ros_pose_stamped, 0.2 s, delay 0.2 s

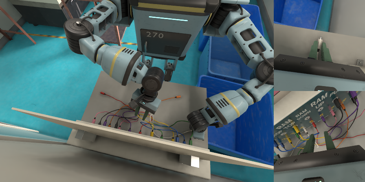R 531 -45 202, 41 -14 -90, -33 -95 0, 30. L 512 296 19, 3 43 -90, 100 -7 -1, 13. Base. Camera 675 -13 765, -42 -12 -90, -21 98 -3
right_pose: {position: {x: 0.5306, y: -0.0452, z: 0.2022}, orientation: {x: 0.961, y: -0.161, z: 0.221, w: 0.037}}
right_gripper: {position: 0.0296}
left_pose: {position: {x: 0.5116, y: 0.2957, z: 0.0191}, orientation: {x: -0.714, y: -0.663, z: -0.161, w: 0.154}}
left_gripper: {position: 0.0126}
base: {forward: 0.0000, left: 0.0000, turn_left: 0.000}

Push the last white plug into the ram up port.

right_pose: {position: {x: 0.4981, y: -0.1095, z: 0.1814}, orientation: {x: 0.927, y: -0.302, z: 0.211, w: 0.073}}
left_pose: {position: {x: 0.4610, y: 0.2709, z: 0.0810}, orientation: {x: -0.783, y: -0.582, z: -0.177, w: 0.132}}
left_gripper: {position: 0.0010}
base: {forward: -0.0001, left: 0.0000, turn_left: 0.000}
